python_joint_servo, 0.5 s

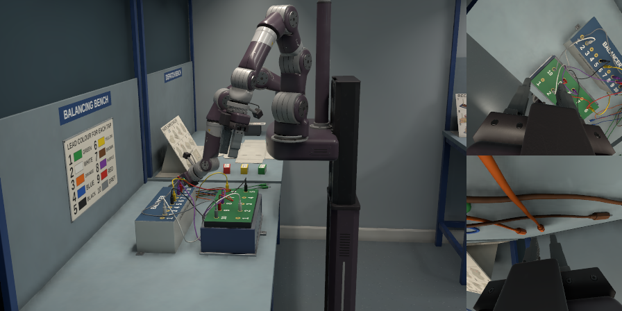R joints -21 62 48 62 -133 51 -8, 564 -132 41, 78 -31 -55, 36 93 -1, 23. L joints 58 -12 31 117 13 30 -33, 247 445 339, 21 14 -97, 58 -82 1, 50. Torso joints 863. Base. Camera 59 1917 696, 11 -96 -24, -99 -11 -2
right.servo_j([-0.365, 1.080, 0.830, 1.084, -2.323, 0.889, -0.142])
right.gripper.move(0.023)
left.servo_j([1.018, -0.208, 0.549, 2.050, 0.221, 0.527, -0.579])
left.gripper.move(0.050)
torso.move(0.863)
base.move(0.000, 0.000, 0.000)

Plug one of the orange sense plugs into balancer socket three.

right.servo_j([-0.365, 1.191, 0.807, 0.997, -2.332, 0.893, -0.127])
left.servo_j([1.014, -0.205, 0.549, 2.048, 0.217, 0.526, -0.573])
